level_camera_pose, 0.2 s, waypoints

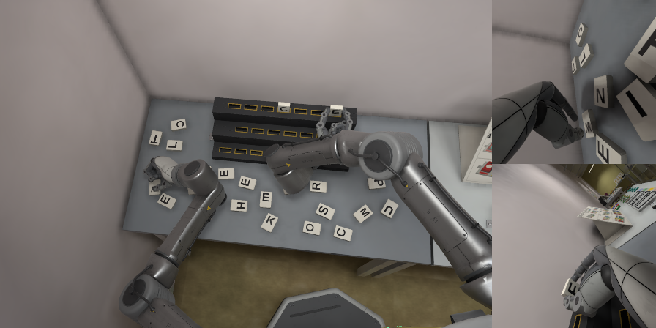R 197 1077 557, 12 1 99, 99 -1 -12, 16, tips 15 28 134, 17 73 135, 7 49 68, -11 46 60. L -353 1197 390, -62 72 -32, 47 1 -88, 6, tips 16 -35 134, 17 -68 136, 7 -47 80, -10 -43 71. Base. Camera 2088, -5 94 35, 100 6 0
R549769389512501599599499488016t500500500i500500500m500500500r500500500 L412799348438572468547501412006t500500500i500500500m500500500r500500500 B500500500

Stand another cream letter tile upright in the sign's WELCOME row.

R549771389512501599599499488017t500499500i500501500m500499501r500499501 L412792353449579466538486409019t498510500i499490500
